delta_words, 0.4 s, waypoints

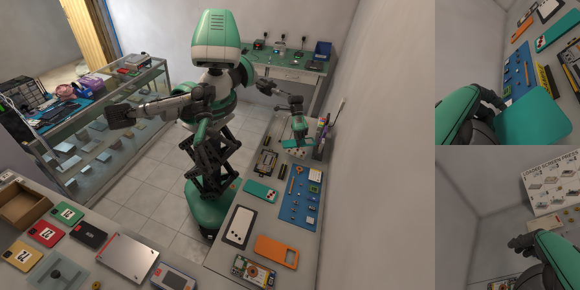R 5 484 467, 68 55 -49, -66 17 -73, 96, tips 15 -12 123, 21 106 124, 4 106 125, -13 107 122, -28 104 102. L 417 782 872, 20 95 -23, 16 20 97, 50, tips 17 -4 124, 15 -92 125, 6 -45 63, -10 -43 56, -22 -42 51. Base. Camera 893, -1 68 74, 100 2 0

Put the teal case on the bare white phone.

R left 2 down 1 near 2 tipaway 0 L left 1 near 1 tipaway 0 close 16t501487500i501513501m500500500r500501500l501500500 B526409365
